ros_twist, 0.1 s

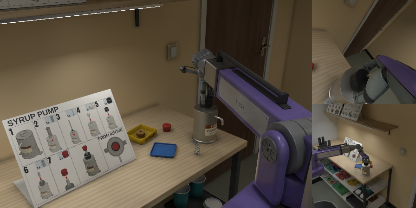R 596 -361 191, -1 1 -100, 32 -95 -1, 64, tips 15 8 122, 24 86 123, 6 87 123, -8 30 76, -18 31 67. Base. Camera -157 642 697, 67 -63 -39, -69 -73 -1

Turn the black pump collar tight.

twist: {linear: {x: -0.008, y: -0.002, z: 0.006}, angular: {x: -0.01, y: -0.01, z: 2.05}}
gripper: {position: 0.064}
thumb: {thumb_x: 0.000, thumb_y: 0.000, thumb_z: 0.000}
index: {index_x: 0.000, index_y: 0.000, index_z: 0.000}
middle: {middle_x: 0.000, middle_y: 0.000, middle_z: 0.000}
ring: {ring_x: -0.001, ring_y: 0.007, ring_z: 0.017}
little: {little_x: 0.000, little_y: 0.000, little_z: 0.000}
cmd_vel: {linear: {x: 0.000, y: 0.000}, angular: {z: 0.00}}
